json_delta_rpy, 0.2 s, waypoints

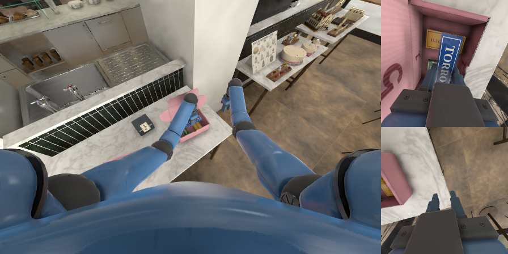R 669 -256 127, 0 0 -100, 49 -87 0, 30. L 573 -1 111, 0 0 -100, -87 -49 0, 39. Base. Head 0 60. Camera 97 1 866, 50 0 -87, 0 -100 0

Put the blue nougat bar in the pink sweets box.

{"right": {"position": {"x": 0.1, "y": -0.4, "z": -0.2}}, "left": {"position": {"x": 0.3, "y": -0.6, "z": -17.4}, "grip": 0.38}, "base": {"forward": 0.1, "left": -0.1, "turn_left": 0.0}, "head": {"pan": -0.2, "tilt": 0.0}}
